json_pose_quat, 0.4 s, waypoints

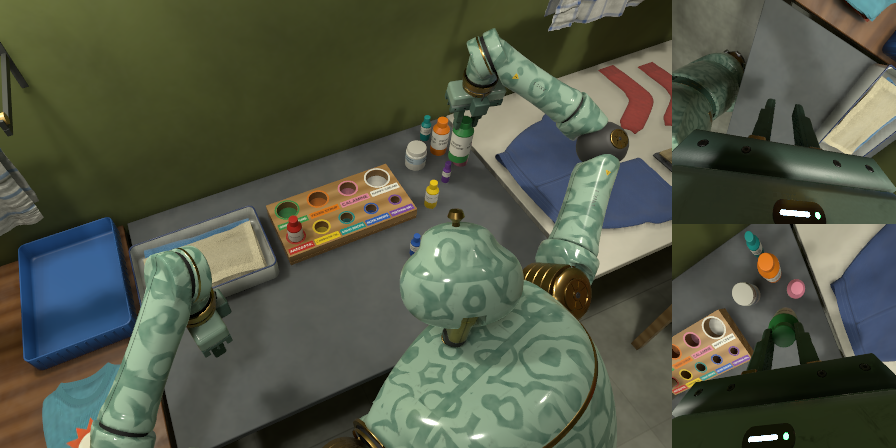R 563 -431 192, 16 -12 -98, -51 -86 2, 29. L 480 285 191, 1 0 -100, 100 -6 1, 25. Base. Camera 63 326 967, 48 -36 -80, -64 -77 -4
{"right": {"position": [0.563, -0.431, 0.192], "rotation": [0.036, 0.960, -0.262, 0.094], "gripper": 0.029}, "left": {"position": [0.480, 0.285, 0.191], "rotation": [0.002, 0.729, 0.685, 0.003], "gripper": 0.025}, "base": [0.000, 0.000, 0.000]}

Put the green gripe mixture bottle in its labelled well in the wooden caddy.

{"right": {"position": [0.656, -0.300, 0.187], "rotation": [0.019, 0.989, -0.104, 0.101], "gripper": 0.024}}
